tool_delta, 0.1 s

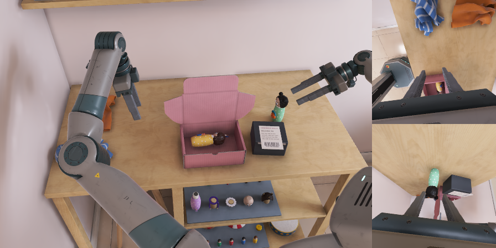R 421 833 979, -84 53 -8, 9 0 -100, 56. L -176 751 820, 17 99 2, -9 0 100, 55. Base. Camera 1768, -1 71 71, 100 1 0

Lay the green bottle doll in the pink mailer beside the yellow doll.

R538496519500500500500 L500500500500500500500 B500500500
